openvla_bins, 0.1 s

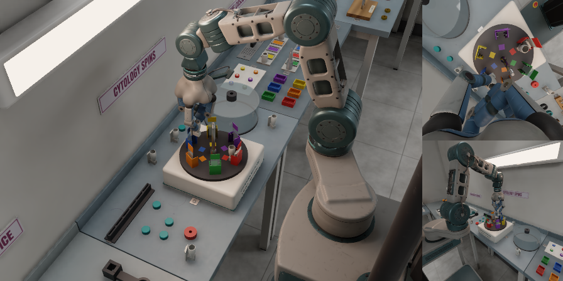R -38 -53 1294, 1 72 69, -36 65 -67, 14, tips 0 -16 157, -23 0 96, 0 17 157, 16 0 128. Base. Camera 1055, -1 -72 -69

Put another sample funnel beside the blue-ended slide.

127 128 129 129 128 127 0 128 128 128 128 128 128 128 128 128 128 128 128 128 128 128
